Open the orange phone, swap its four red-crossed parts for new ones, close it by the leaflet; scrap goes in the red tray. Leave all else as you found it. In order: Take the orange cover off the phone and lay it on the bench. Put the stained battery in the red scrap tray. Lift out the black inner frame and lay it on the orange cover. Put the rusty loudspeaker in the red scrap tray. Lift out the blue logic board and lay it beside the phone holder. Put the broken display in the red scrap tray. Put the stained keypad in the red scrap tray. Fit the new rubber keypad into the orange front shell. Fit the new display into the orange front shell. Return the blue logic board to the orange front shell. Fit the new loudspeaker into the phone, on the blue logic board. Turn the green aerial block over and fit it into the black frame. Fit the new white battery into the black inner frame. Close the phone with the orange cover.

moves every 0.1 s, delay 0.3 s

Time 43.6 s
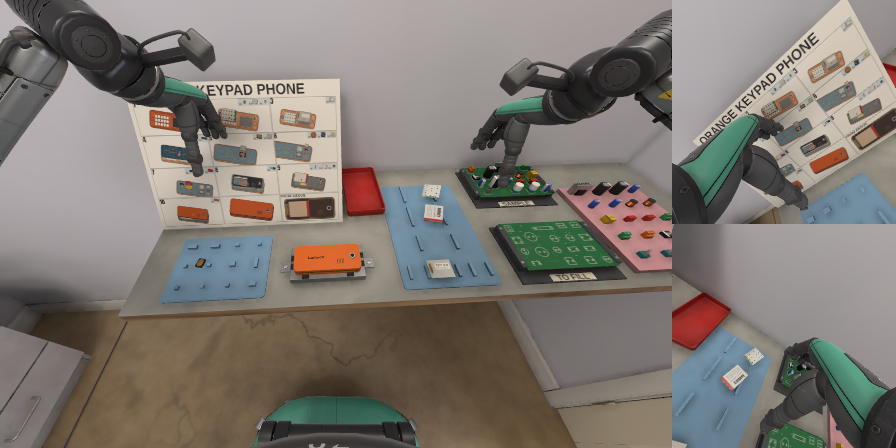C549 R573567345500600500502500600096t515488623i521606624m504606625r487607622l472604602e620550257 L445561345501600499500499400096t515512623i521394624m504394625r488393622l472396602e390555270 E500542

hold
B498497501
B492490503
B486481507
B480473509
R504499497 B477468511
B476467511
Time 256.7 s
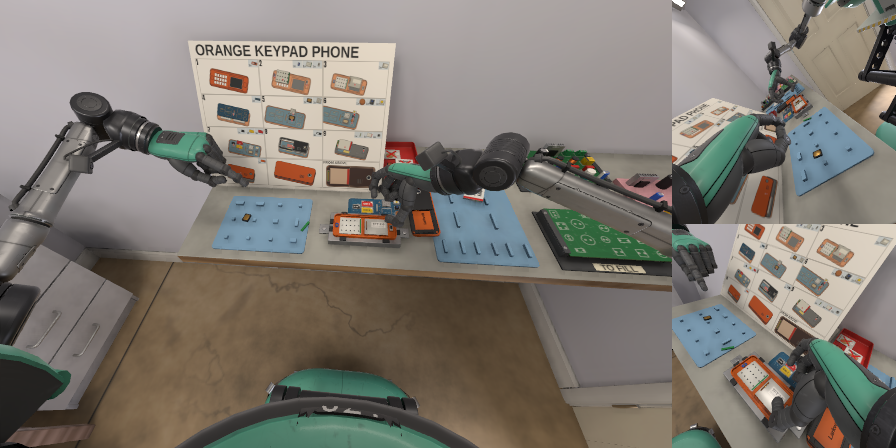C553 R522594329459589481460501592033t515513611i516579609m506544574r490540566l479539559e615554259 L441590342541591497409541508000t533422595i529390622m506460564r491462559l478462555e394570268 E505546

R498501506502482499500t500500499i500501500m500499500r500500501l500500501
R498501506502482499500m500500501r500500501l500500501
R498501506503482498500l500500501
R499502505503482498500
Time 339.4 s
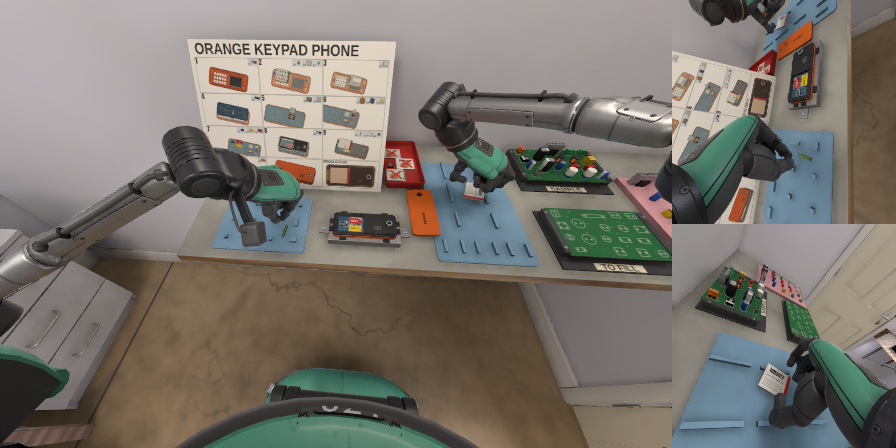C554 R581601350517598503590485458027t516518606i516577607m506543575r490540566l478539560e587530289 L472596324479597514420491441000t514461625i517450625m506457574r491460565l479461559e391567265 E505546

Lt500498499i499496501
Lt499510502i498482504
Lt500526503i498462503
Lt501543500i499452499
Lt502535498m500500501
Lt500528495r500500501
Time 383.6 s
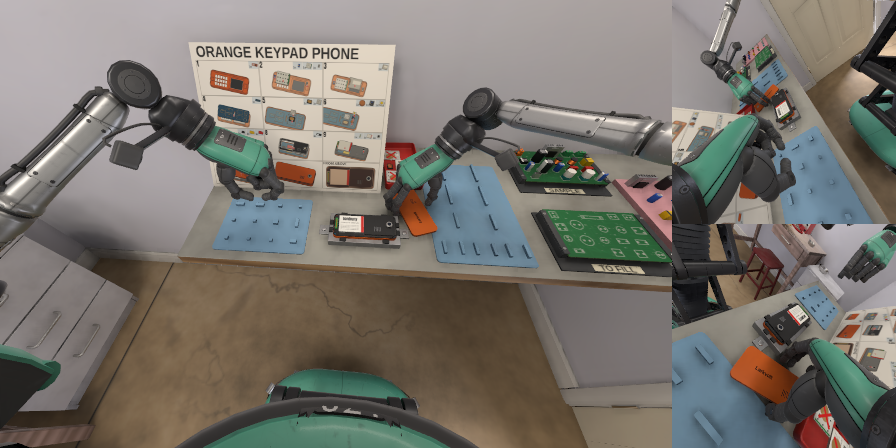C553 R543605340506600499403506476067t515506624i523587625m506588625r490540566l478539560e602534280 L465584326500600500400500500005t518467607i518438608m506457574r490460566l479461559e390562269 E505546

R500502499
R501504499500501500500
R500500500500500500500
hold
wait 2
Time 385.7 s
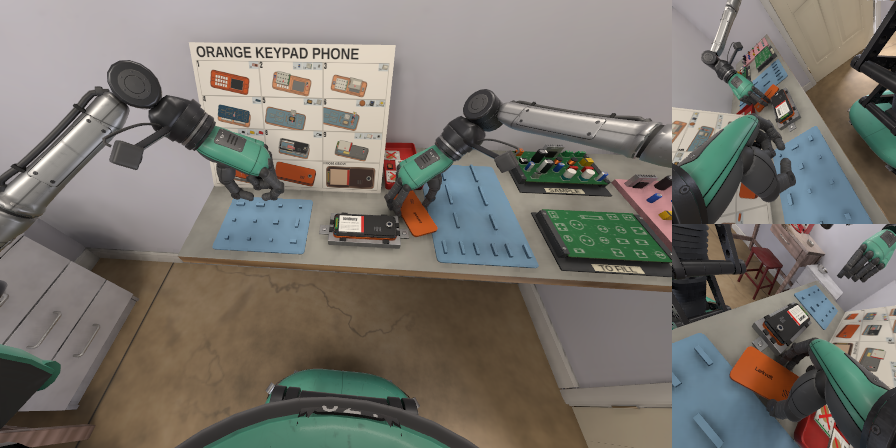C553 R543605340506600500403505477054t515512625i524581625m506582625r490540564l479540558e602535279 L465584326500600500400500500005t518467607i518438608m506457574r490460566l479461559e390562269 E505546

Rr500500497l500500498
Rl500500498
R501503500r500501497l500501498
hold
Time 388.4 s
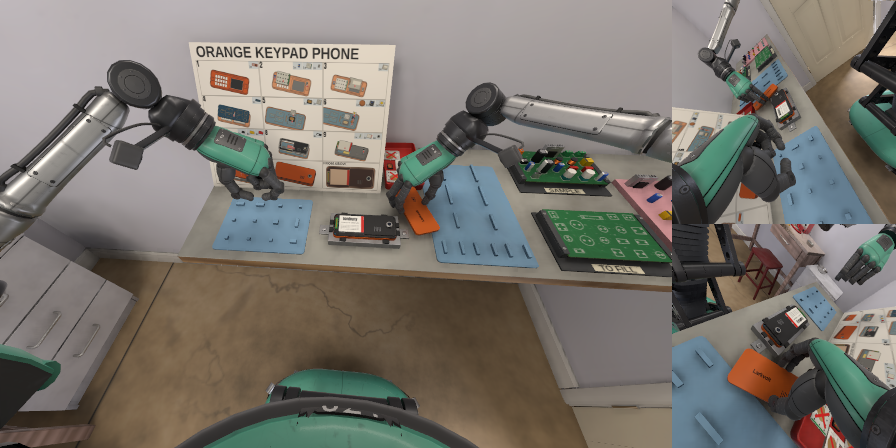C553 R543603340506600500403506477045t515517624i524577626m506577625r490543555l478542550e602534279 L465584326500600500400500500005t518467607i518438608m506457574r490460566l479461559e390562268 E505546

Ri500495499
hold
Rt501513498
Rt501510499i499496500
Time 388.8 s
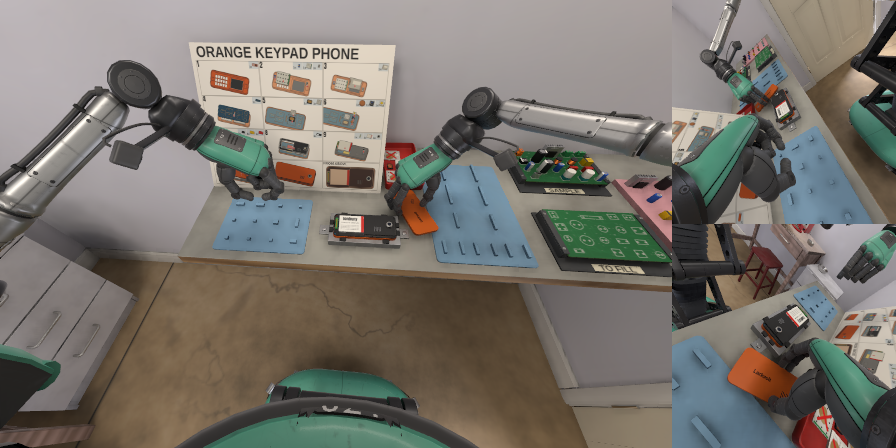C553 R542604340506600500403506477045t515516624i524576625m507577625r490543555l478542550e602534279 L465584326500600500400500500005t518467607i518438608m506457574r490460566l479461559e390562269 E505546

Rt500504500i500499500m500499500
Rt500499500i500501500m500501500
Rt500498500i500501500m500502500
Rt500498500i500502500m500502500
Rt500497500i500503500m500503500
Rt500493500i500506500m500505500r500499502l500499501
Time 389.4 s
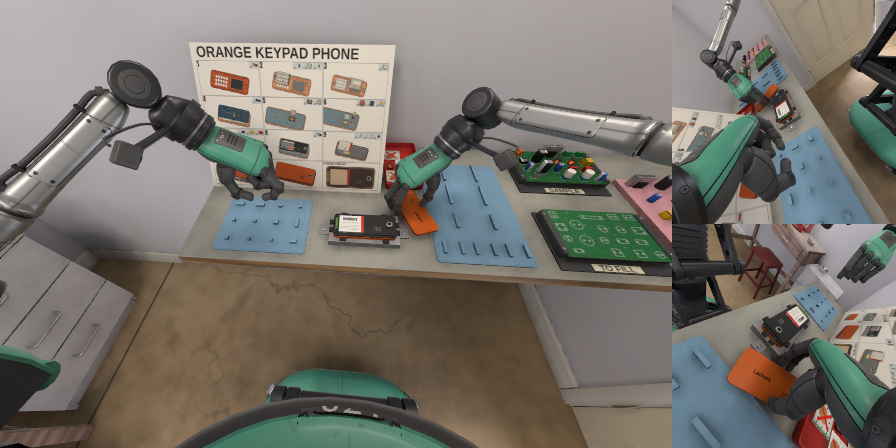C553 R542604340506600500403506477047t515516624i524577625m507578625r490543555l478542550e602534279 L465584326500600500400500500005t518467607i518438608m506457574r490460566l479461559e390562269 E505546

Rt500488500i500509500m500508500r500497503l501497503
Rt500487499r500498506l500498504
Rt500489499r500499504l501498506
Rr500500503
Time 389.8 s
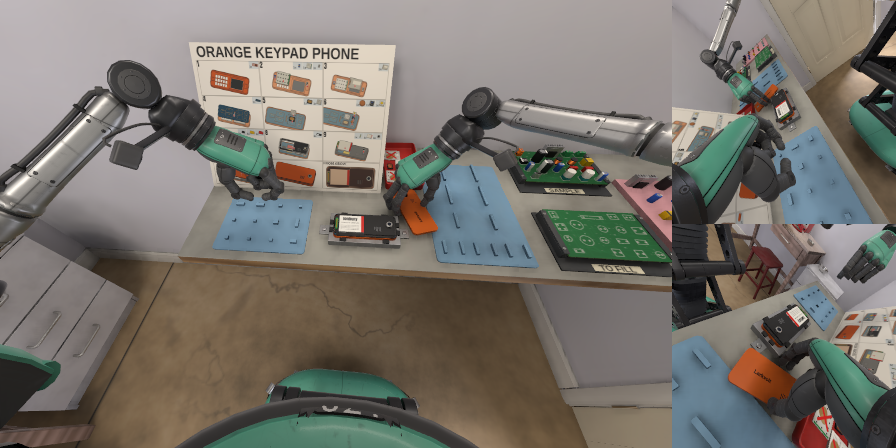C553 R542604340506600500403506477061t515509625i524585625m507585625r490540558l478540552e602534279 L465584326500600500400500500005t518467607i518438608m506457574r490460566l479461559e390562269 E505546

Rt499500500r500501504l500500503
Rt500504501r500500504l500500502
R500496500t500505501
R500492501r500500502l501500502
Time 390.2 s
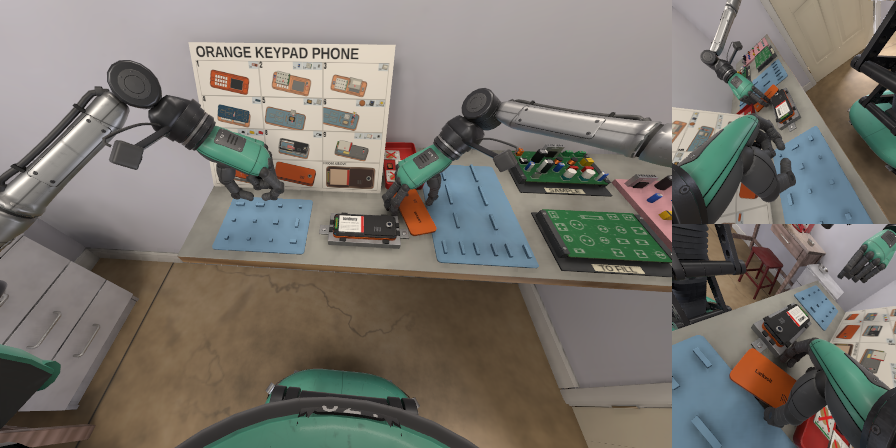C553 R542605340506600500403506477071t515501624i524587625m507587625r490540563l478539558e602535279 L465584325500600500400500500005t518467607i518438608m506457574r490460566l479461559e390562268 E505546

R500492505500500502500
R500494510500500503500
R500497511500500504500
R500498510500500503500
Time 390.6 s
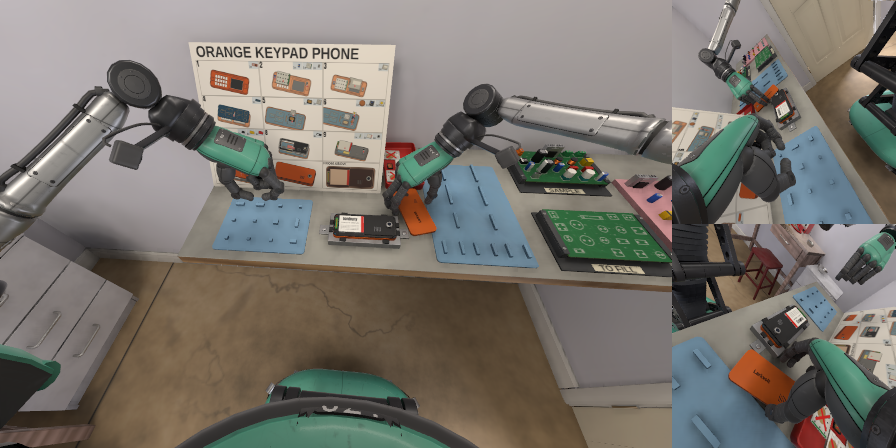C553 R542602341505600500403505477067t515505625i524587625m507587625r490540566l479539559e602534279 L465584326500600500400500500005t518467607i518438608m506457574r490460566l479461559e390562269 E505546

R500498507501500502500
hold
hold
hold
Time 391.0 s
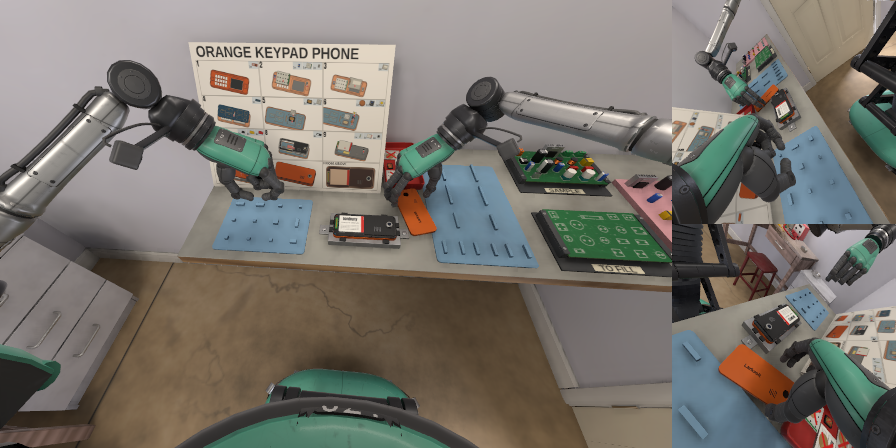C553 R542601345500600500403500477067t515505625i524587625m507587625r490541566l479539560e600536281 L465584325500600500400500500005t518467607i518438608m506457574r490460566l479461559e390562268 E505546

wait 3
R499503501499502500500
R499505502499504500500
R499506501500503500500
R500505500
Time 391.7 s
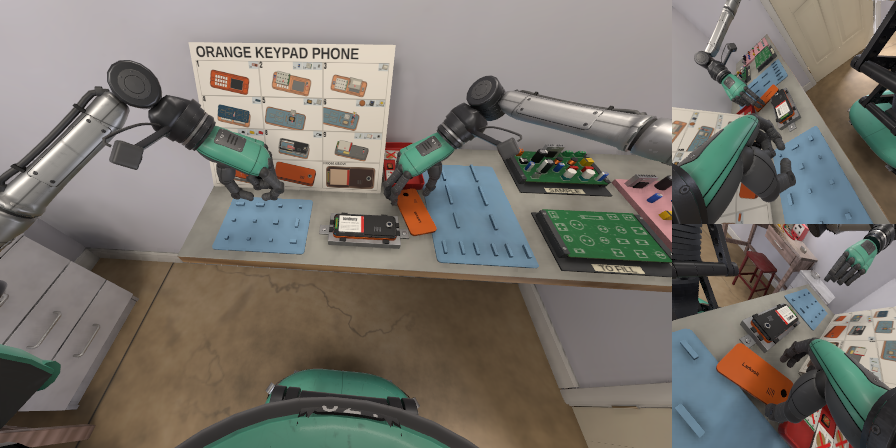C553 R542602345500600500403500478067t515505625i524587625m507587625r490541566l479539560e600536281 L465584326500600500400500500005t518467607i518438608m506457574r490460566l479461559e390562269 E505546

R500505500500501500500e499499501
R500504500
hold
hold
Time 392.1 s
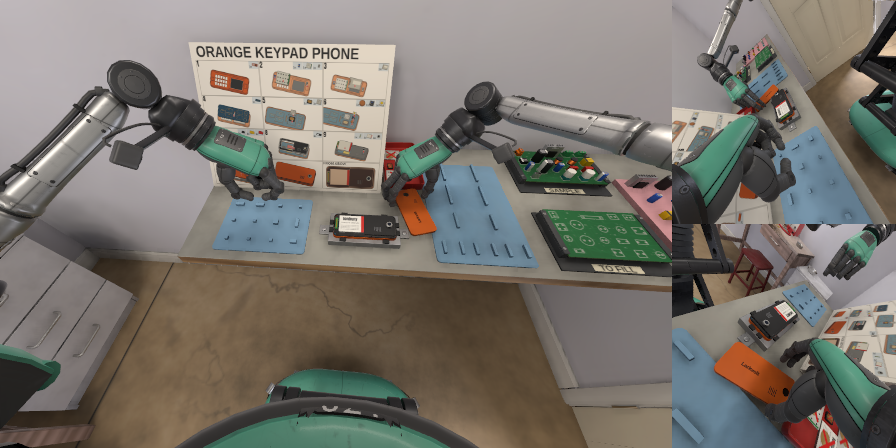C553 R542604345500600500402500481067t515505625i524587625m507587625r490541566l479539560e599536281 L465584325500600500400500500005t518467607i518438608m506457574r490460566l479461559e390562268 E505546

hold
R500500500
R500501500
R500502500
R500503500
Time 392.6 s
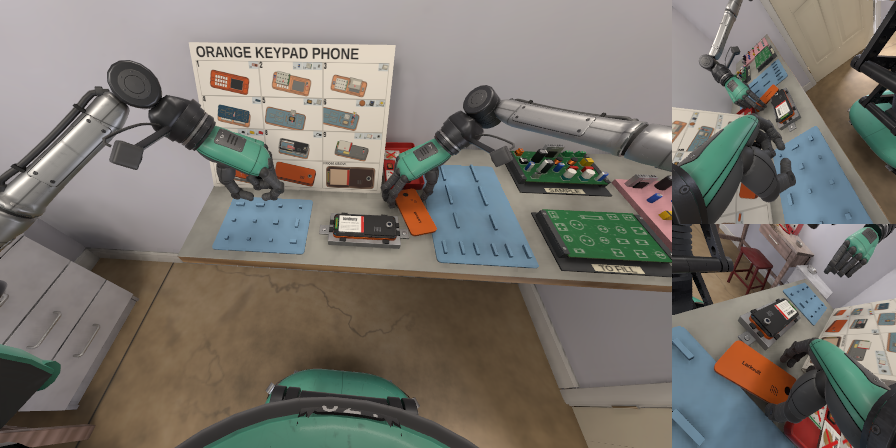C553 R542605345500600500402500481067t515506625i524587625m507587625r490541566l479539560e599536281 L465584326500600500400500500005t518467607i518438608m506457574r490460566l479461559e390562268 E505546

R500503500
R500503500
hold
Rm499501500
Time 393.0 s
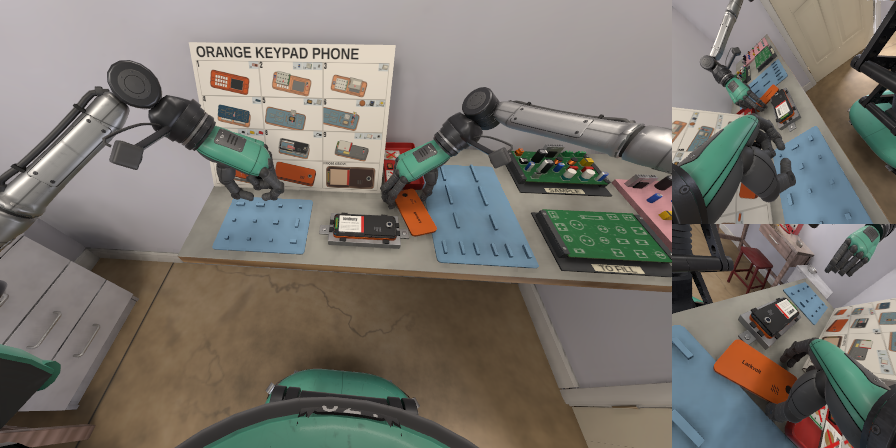C553 R541606346500600500402500481066t515506625i524587625m507587625r490541566l479539560e599537281 L465584326500600500400500500005t518467607i518438608m506457574r490460566l479461559e390562269 E505546

Rm499502501
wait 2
Rt500505500i500494500m500495501
Rt500510500i500488500m500489500
Rt500511500
Rt500504500i500495500m500495500
Rt500501500i500499500
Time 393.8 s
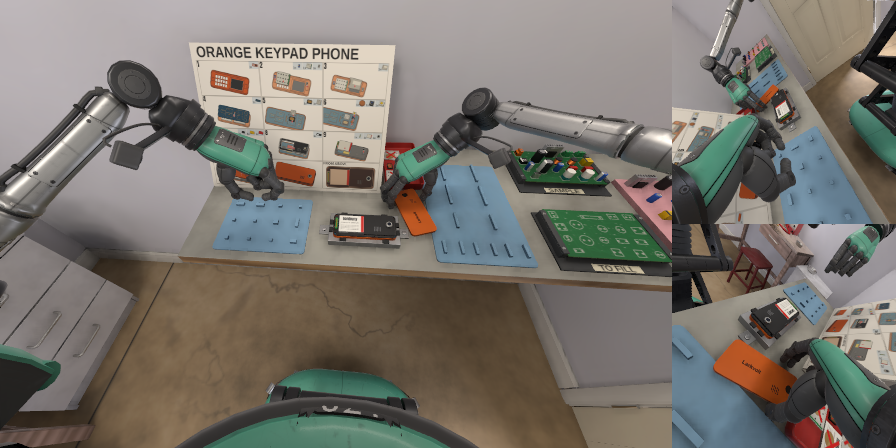C553 R541606346500600500402500481059t515509625i524582625m506585625r490541566l479539560e599537282 L465584326500600500400500500005t518467607i518438608m506457574r490460566l479461559e390562269 E505546

Rt500506500i500498500m500498500r500500499l500500499
Rt500509499i499496499m500496499r500500497l500500497
R501502499
Rt500510499i499495499r500500497l501500497
R501502500i500495500m500496500r500500497l501501498
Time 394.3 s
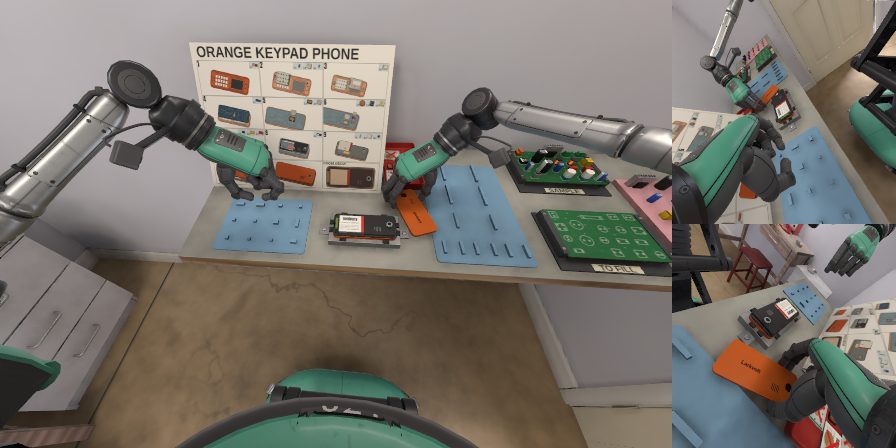C553 R541606346500600500402500481055t515510625i524579625m506580625r490541565l479539559e599537282 L465584326500600500400500500005t518467607i518438608m506457574r490460566l479461559e390562269 E505546

hold
R501503500t501509500r499500497l500500498
hold
Rr500500497l500500498
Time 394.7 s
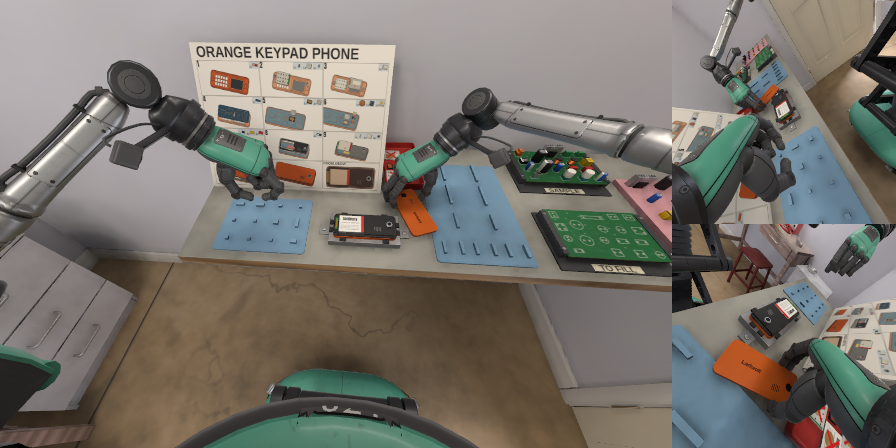C553 R541606346500600500402500481054t515510624i524579625m506580625r491541561l479540555e599537282 L465584326500600500400500500005t518467607i518438608m506457574r490460566l479461559e390562269 E505546

hold
Rr500501498l500501498
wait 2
R501500499r500501499l500501499
R501497499
R501495500t501508500r500502499
R500495500
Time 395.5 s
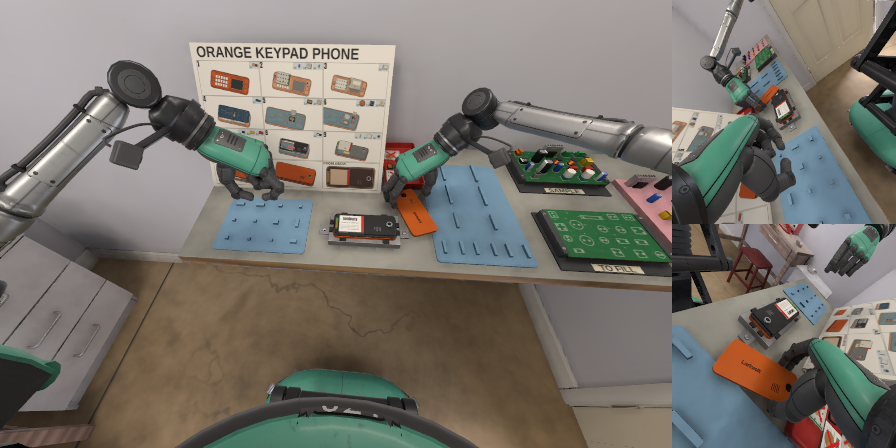C553 R541606346500600500402500481054t515510624i524579625m506580625r490541557l478541552e599537281 L465584326500600500400500500005t518467607i518438608m506457574r490460566l479461559e390562269 E505546

R500496500t500508499i500495499m500495499
R500496500t500507499m500494499
R500497500i500496500r500500501l500500501
hold
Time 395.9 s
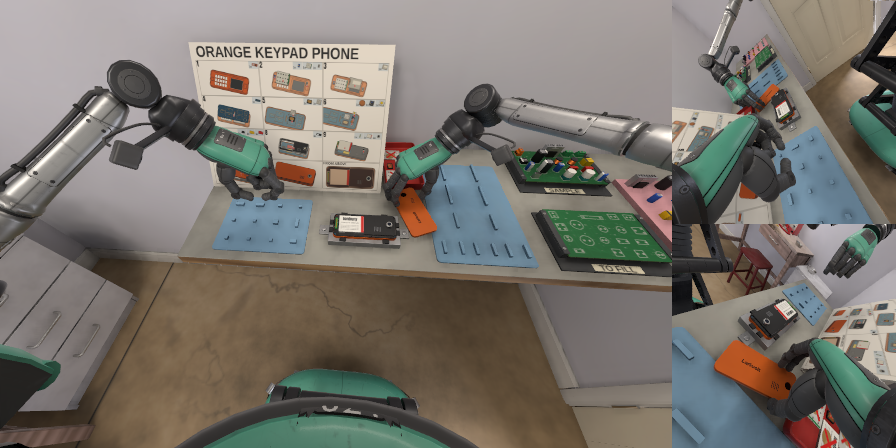C553 R542604345500600500402500481049t515513625i524575625m506579625r490543556l478542551e599536281 L465584326500600500400500500005t518467607i518438608m506457574r490460566l479461559e390562269 E505546

R500499499
hold
hold
hold
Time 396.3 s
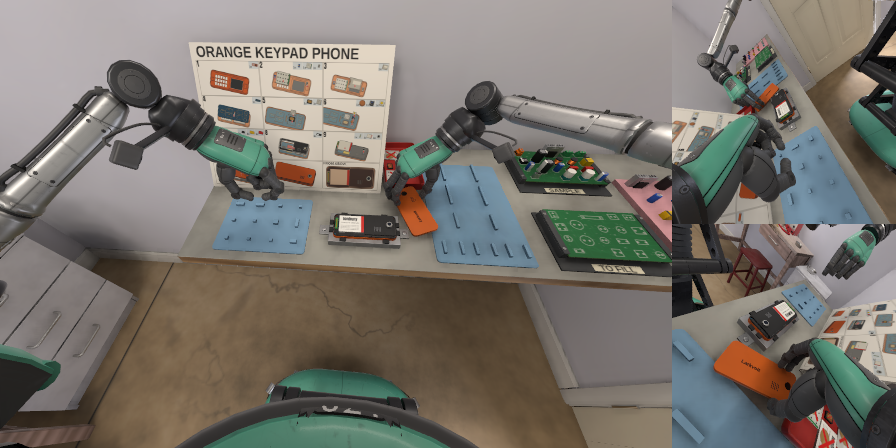C553 R542603345500600500402500481049t515513624i524575625m507578625r490543557l478542552e600536281 L465584326500600500400500500005t518467607i518438608m506457574r490460566l479461559e390562268 E505546

hold
R504500500500506500500i500498500m500495499
R508500499500512500500t500506500m500496499r500499500l501499500
R511499498500514500500r500499501l501499501
R511499498500514500500
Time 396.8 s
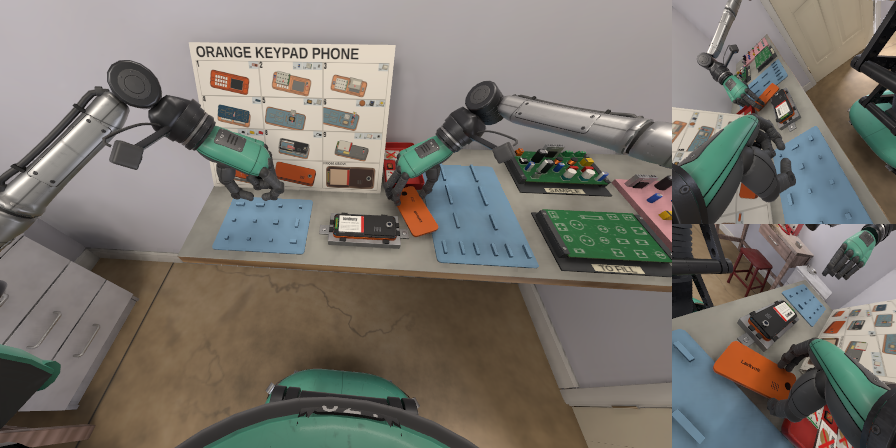C553 R543603345500600500401500487049t515513624i524575626m507578626r490543557l478542552e601536280 L465584325500600500400500500005t518467607i518438608m506457574r490460566l479461559e390562268 E505546

R510500499500514500500
R508502499500512500500e511495489
R505503499r499500501l500500501
R502504500500502500500
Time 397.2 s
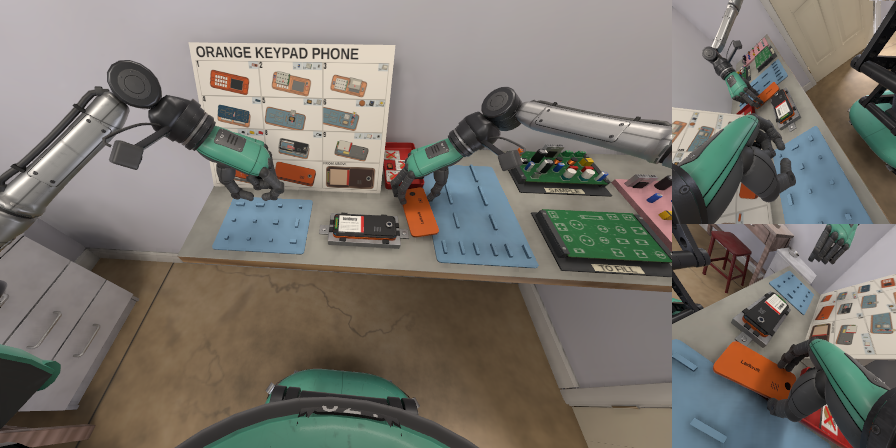C553 R547603345500600500400500506049t515513625i524575626m507578626r490542558l479541553e607535275 L465584326500600500400500500005t518467607i518438608m506457574r490460566l479461559e390562269 E505546

hold
hold
Rt501504500i500499500m499497500
Rt500501500m500499500
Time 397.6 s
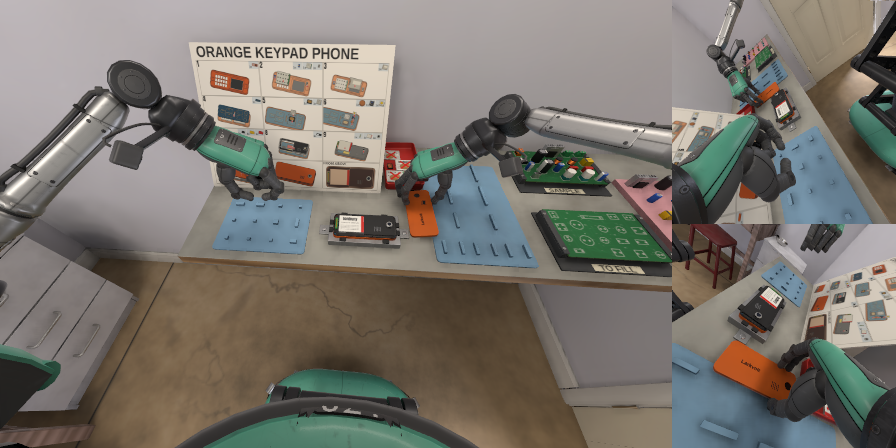C553 R548604345500600500401500512049t515512625i524574626m507578626r490542559l478541554e608534274 L465584326500600500400500500005t518467607i518438608m506457574r490460566l479461559e390562269 E505546

Rt500499500i500501500m500501500
Rt500499500i500502500m500502500
Rt500498500i500503500m500503500
Rt500497500i500504500m500504500
Rt500495500i500509500m500507500r500500501l500500501
Rt500494500i500515500m500507500r500500502l500500502
Rt500497500i500515499r500500503l500500503
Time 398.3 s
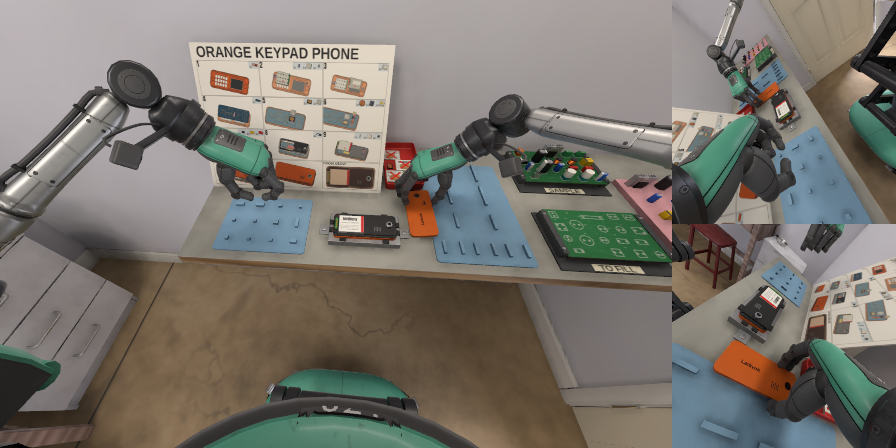C553 R548604345500600500401500512052t515511625i524575626m507580625r490542559l478541554e608534274 L465584326500600500400500500005t518467607i518438608m506457574r490460566l479461559e390562269 E505546

Ri500506500l500500502
R500498499t500501500i500499500r500500502l500500502
R500494498i500496500r500500502
R500491497
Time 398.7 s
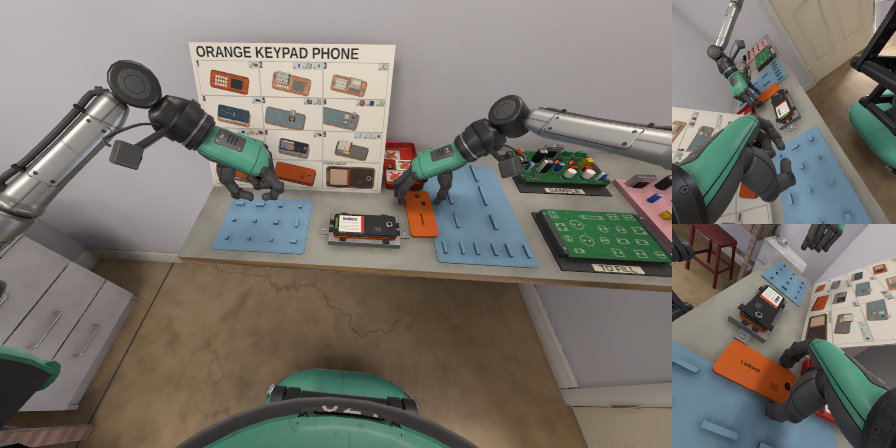C553 R548605345500600500401500512069t515505625i524591625m507587625r490542562l478541556e608534273 L465584325500600500400500500005t518467607i518438608m506457574r490460566l479461559e390562268 E505546

R499492491500498498500r500500502
R499494485500496496500r500499501l501499501
R499496484500496495500
R499498485499496496500r500499501
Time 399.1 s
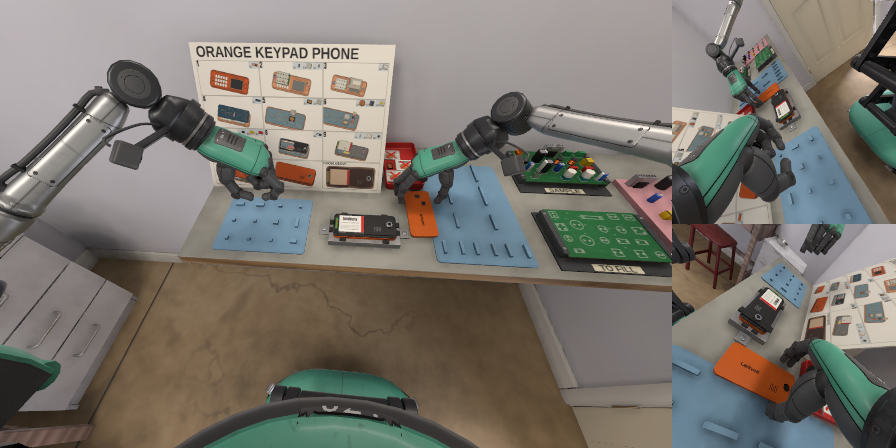C553 R548602343501600500401501510066t515506625i524587625m507588625r490542564l478541558e609533272 L465584325500600500400500500005t518467607i518438608m506457574r490460566l479461559e390562268 E505546

R499499491l501499501
R500500497500499499500
hold
hold
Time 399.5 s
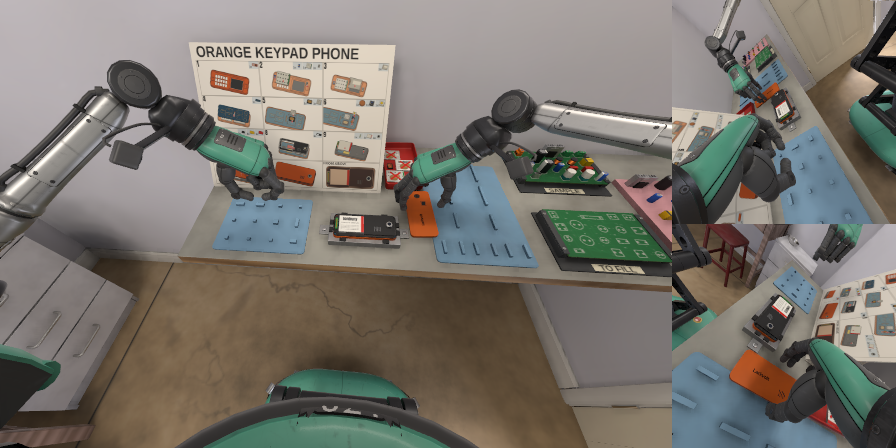C553 R548601337507600500400507505066t515506625i524587625m507588625r490541565l478539559e611531271 L465584326500600500400500500005t518467607i518438608m506457574r490460566l479461559e390562269 E505546

hold
Rt500498500i499503501m499495499
Rt500492500i496509501m498478490
Rt500486500i494514500m498463472
Rt500484499i493514498m500464459
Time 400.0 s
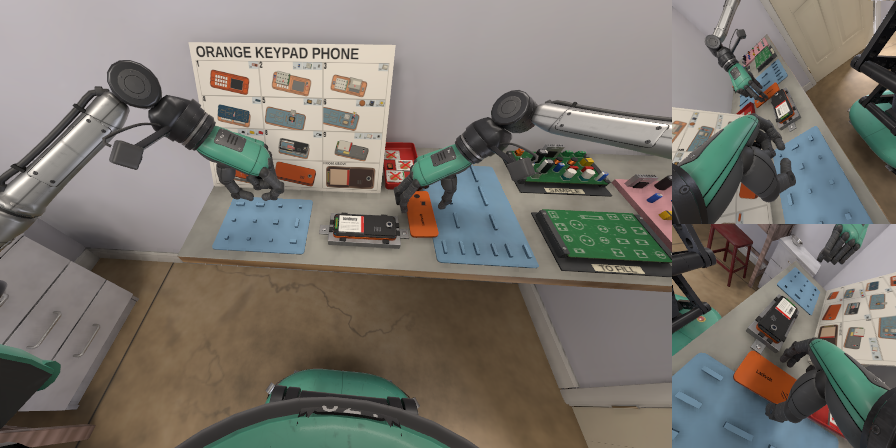C553 R548601337507600500400507505066t515506625i524588625m507587625r490541566l479539559e611531270 L465584325500600500400500500005t518467607i518438608m506457574r490460566l479461559e390562269 E505546

Rt500489498i496509498m499480462
Rm500491477
Ri498502499m501498493
Rm501499496
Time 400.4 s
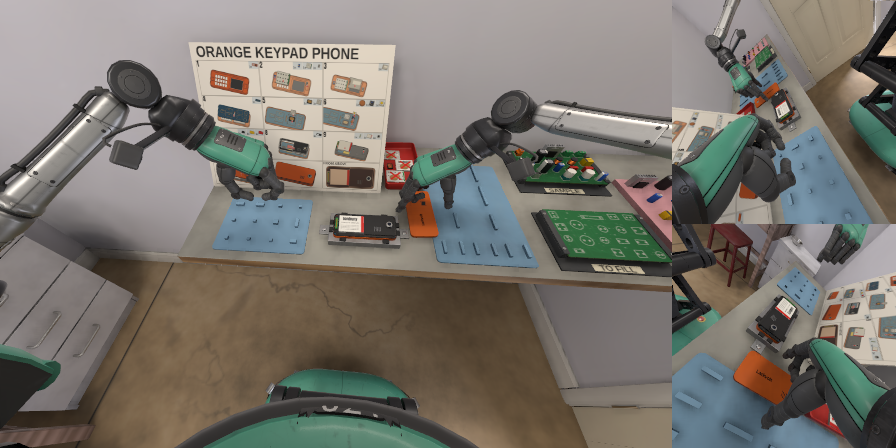C553 R548601337507600500400507505071t515489623i517605624m505545580r490541566l479539559e611531270 L465584325500600500400500500005t518467607i518438608m506457574r490460566l479461559e390562269 E505546

Rt500503501i499497501
Rt500509501i499492501m500500498
R500501499t500511501i499488501
R500502499t500511501i500489498
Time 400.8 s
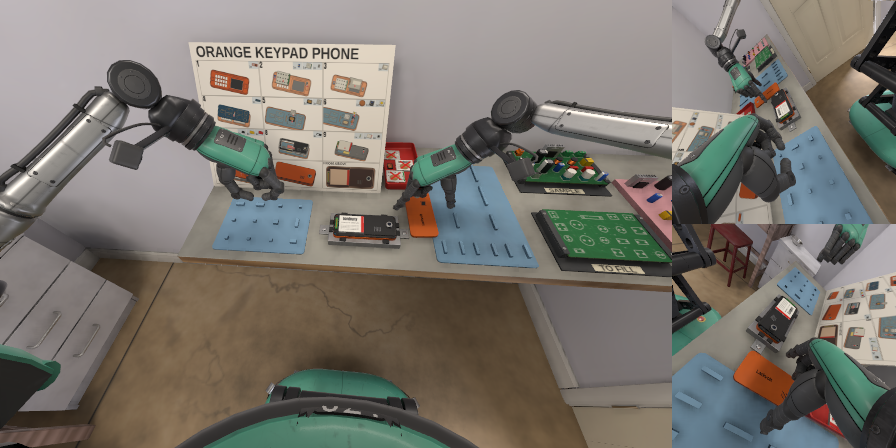C553 R548601337507600500400507505070t515488623i516603625m506543575r490541566l479539559e611531270 L465584325500600500400500500005t518467607i518438608m506457574r490460566l479461559e390562268 E505546

R500503500t500509498i500490492
R500502500t500511491i500496495
R499501500t500507494i500496493
R500501500500501499500t500503494
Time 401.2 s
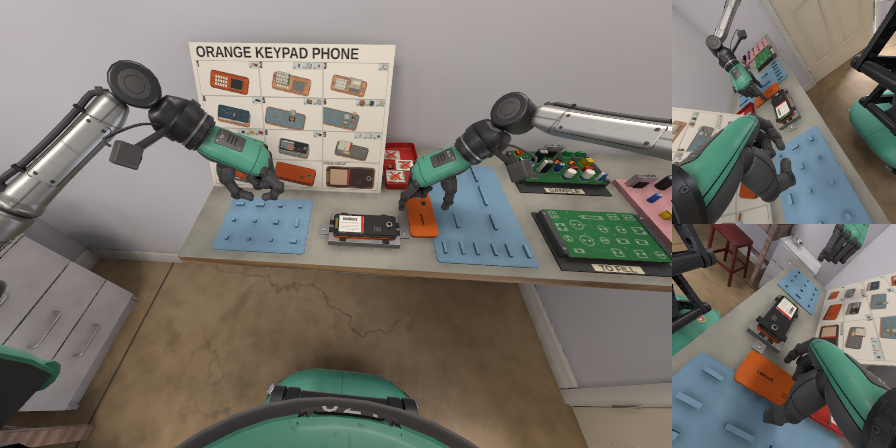C553 R548602337507600500400507505049t515502624i515588623m506543574r490541566l479539559e611532271 L465584326500600500400500500005t518467607i518438608m506457574r490460566l479461559e390562269 E505546

R500502500t500501499i500498500
R500501499500500500500t500504498i500497500m500500497r500500498l500501498
Rt499501498i500500499m501500500r500500501l500501500
Rt500499498r500500501l500500501
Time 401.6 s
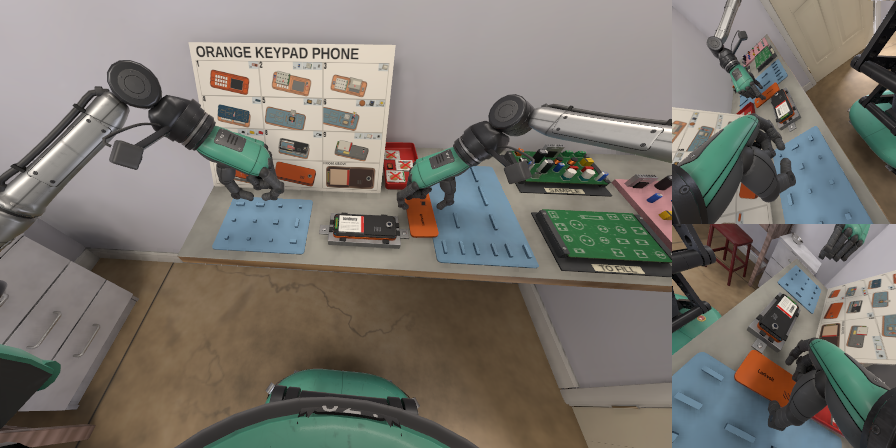C553 R548603337508600499400508506039t515509617i515584617m506543574r490541566l479539559e611532271 L465584325500600500400500500005t518467607i518438608m506457574r490460566l479461559e390562269 E505546

Rm500500502
Rt500499499
hold
hold
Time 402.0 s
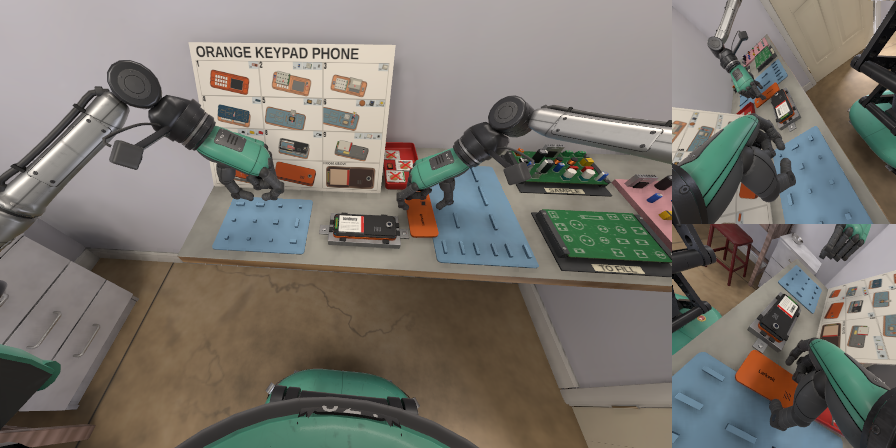C553 R548603337508600500400508505039t515510615i515584616m506543575r490541566l478539560e611532271 L465584325500600500400500500005t518467607i518438608m506457574r490460566l479461559e390562269 E505546

R499504500
R498508500500499499500e496499505
R498509500
R499506500
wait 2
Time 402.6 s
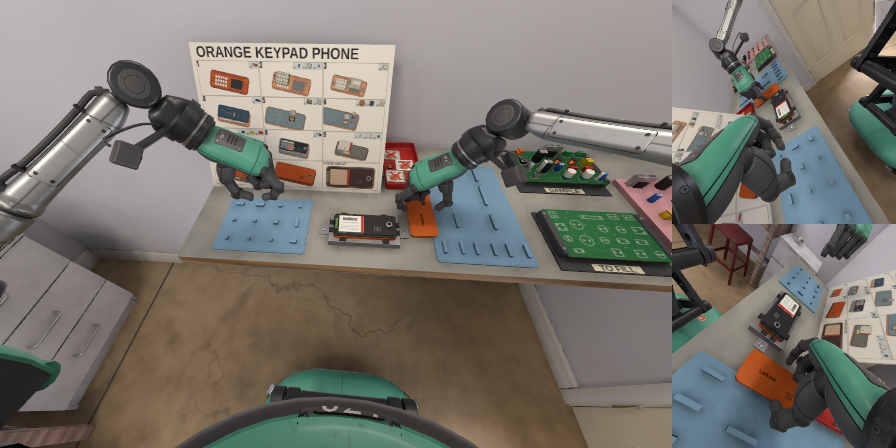C553 R547605337509600500400509505039t515510614i515584616m506543575r490541566l478539560e610532272 L465584325500600500400500500005t518467607i518438608m506457574r490460566l479461559e390562268 E505546

R500500500
hold
hold
hold
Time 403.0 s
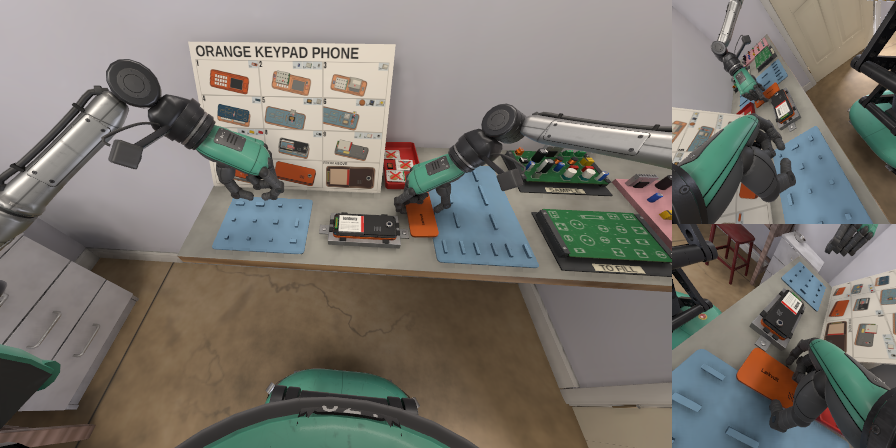C553 R547606337509600500400509504039t515510614i515584616m506543575r490541566l478539560e610532272 L465584325500600500400500500005t518467607i518438608m506457574r490460566l479461559e390562268 E505546

R500500500
R500501500
R500502500
hold
R500502500t500503496i500498496
R501503500t500501500i500495493
R501503500i500495492
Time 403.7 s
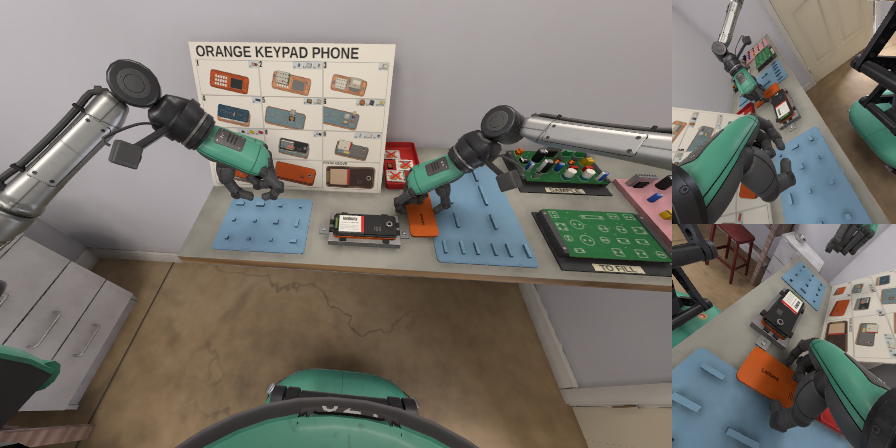C553 R547607337509600500400509504039t515510614i515584616m506543575r490541566l478539560e610532272 L465584325500600500400500500005t518467607i518438608m506457574r490460566l479461559e390562269 E505546

R500502500t500501500i500499500
R500503499t500505498i500499503m500500499r500500499l500500499
R501504499t500507498i500498503m500500497r500500497l501500497
Ri501496501
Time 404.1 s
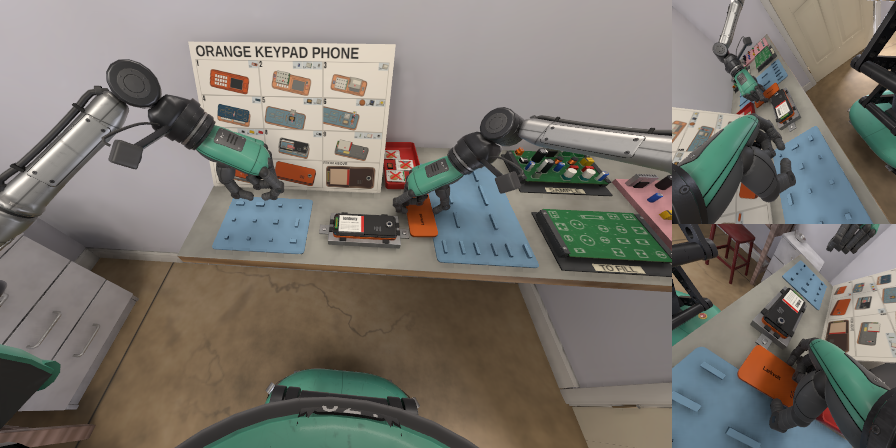C553 R547608337509600500400509504036t515510614i515580609m506543575r490541566l478539560e610533272 L465584325500600500400500500005t518467607i518438608m506457574r490460566l479461559e390562269 E505546

Rt501505499i501495499m500500497r500500497
R500502500499500500500m500500497r500500497l500500497
Rm500500497
Ri500496500m500500497r500500497
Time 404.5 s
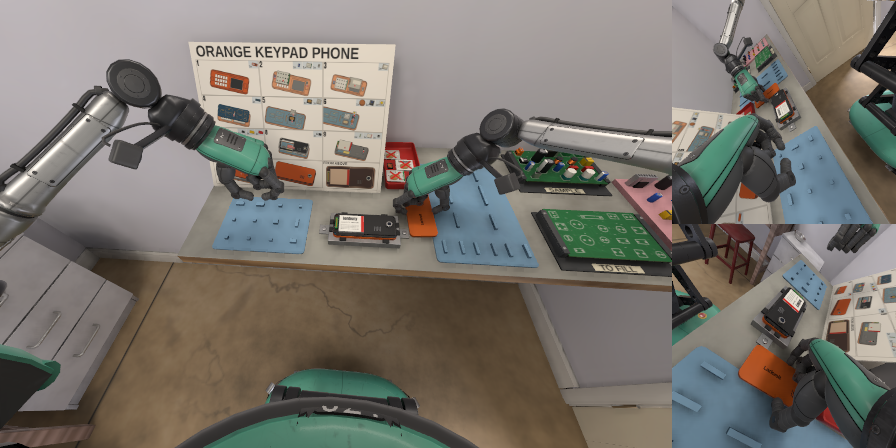C553 R547608337508600500400508504035t515512612i515581612m506544572r490540564l479539557e610533272 L465584325500600500400500500005t518467607i518438608m506457574r490460566l479461559e390562269 E505546

Rt500506500m500500497l500501498
hold
Rm500500497r500501498l501501498
hold
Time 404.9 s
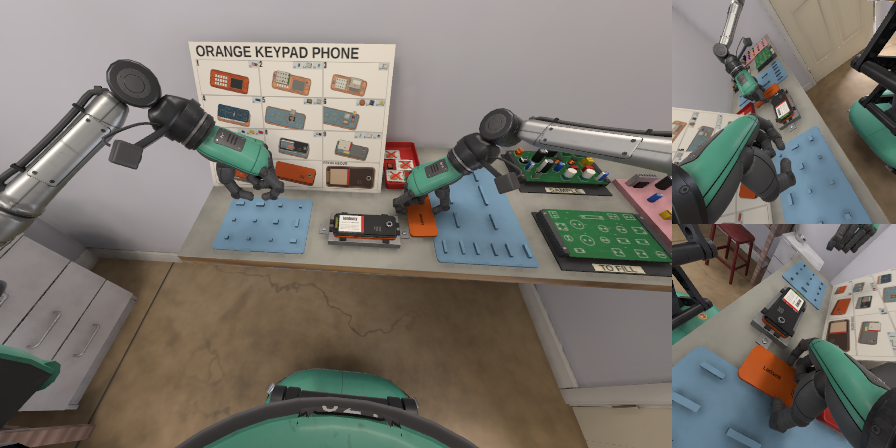C553 R547608337508600499400508504035t515512611i515580611m506544568r490540560l479539555e610533272 L465584325500600500400500500005t518467607i518438608m506457574r490460566l479461559e390562269 E505546

hold
R501500499i501495500m500501498r500501498l500501499
R501498499
R500496500
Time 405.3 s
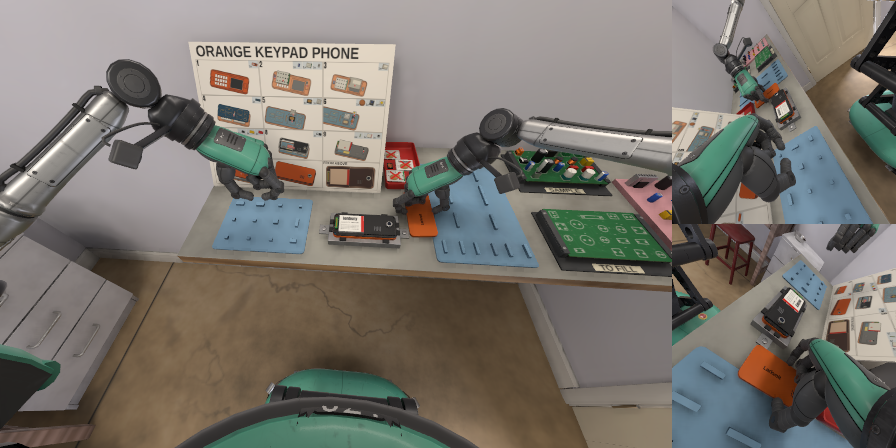C553 R547608337508600499400508504035t515512611i515580611m506544565r490541558l479540552e610533272 L465584325500600500400500500005t518467607i518438608m506457574r490460566l479461559e390562269 E505546

R500496500
R500496499t500503499i500497499m500500501r500501500l500500501
R500496499t500504499
R500497500i500496499l500501500
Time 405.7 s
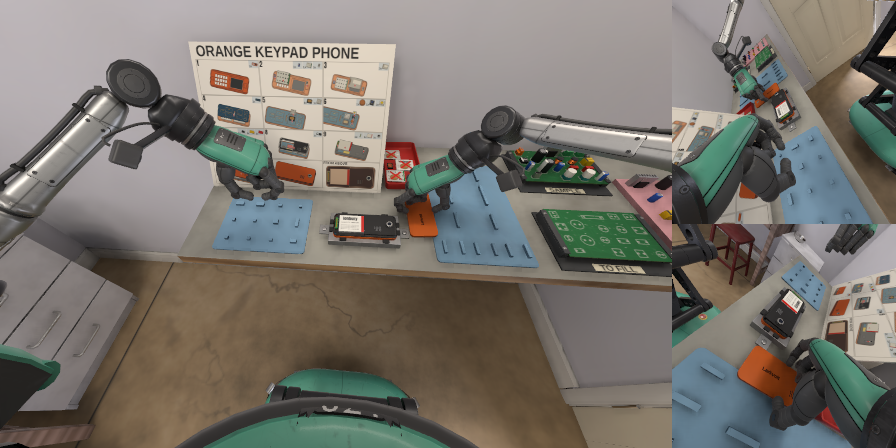C553 R547607337508600499400508504032t515514612i516579612m506545563r490542557l479541552e610533272 L465584325500600500400500500005t518467607i518438608m506457574r490460566l479461559e390562268 E505546

R500498500m500500499r500501499l500500499
hold
hold
hold
